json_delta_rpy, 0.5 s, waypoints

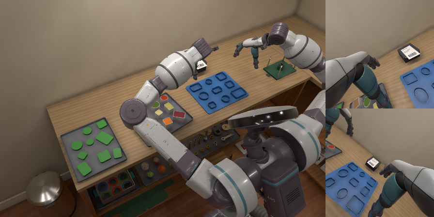R 616 -416 248, 0 2 -100, 99 11 0, 119, tips 21 -14 152, 34 130 154, 9 130 155. L 741 -90 242, 0 0 -100, -100 0 0, 119, tips 21 14 152, 34 -129 154, 9 -130 154. Base. Camera -148 640 1248, 55 -35 -76, -55 -84 -1

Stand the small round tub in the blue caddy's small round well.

{"right": {"position": {"x": 0.2, "y": 15.6, "z": 2.5}, "rotation": {"roll": -1.1, "pitch": -0.3, "yaw": 1.0}, "thumb": {"thumb_x": -0.1, "thumb_y": 0.1, "thumb_z": 0.0}, "index": {"index_x": 0.1, "index_y": 0.1, "index_z": 0.0}, "middle": {"middle_x": -0.6, "middle_y": 0.0, "middle_z": 0.0}}, "left": {"position": {"x": 0.0, "y": -0.2, "z": 0.0}, "thumb": {"thumb_x": 0.0, "thumb_y": -0.1, "thumb_z": 0.0}, "index": {"index_x": 0.1, "index_y": -0.1, "index_z": 0.0}, "middle": {"middle_x": 0.1, "middle_y": 0.0, "middle_z": 0.0}}, "base": {"forward": 0.1, "left": 0.2, "turn_left": 0.0}}
